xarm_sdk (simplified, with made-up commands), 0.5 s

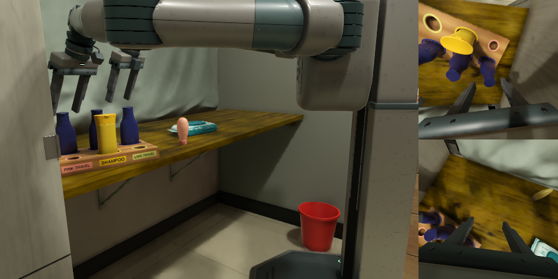R 755 -44 935, 38 -9 -92, -24 -97 0, 84. L 804 195 920, 42 -9 -90, 24 97 2, 72. Base. Camera 204 998 1025, 20 -96 -22, -98 -20 -1
right.set_servo_cartesian([754.9, -44.1, 934.6, -179.9, -23.2, -14.1])
right.set_gripper_position(556)
left.set_servo_cartesian([804.2, 195.1, 919.7, 178.8, 25.4, 165.3])
left.set_gripper_position(481)
base.move(0.0, 0.0, 0.0)

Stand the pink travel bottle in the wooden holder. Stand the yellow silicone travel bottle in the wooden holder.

right.set_servo_cartesian([816.6, -201.9, 930.6, -180.1, -24.3, -3.6])
left.set_servo_cartesian([743.2, 138.0, 980.9, 163.6, 18.6, 125.7])
base.move(-0.1, 0.1, 0.0)
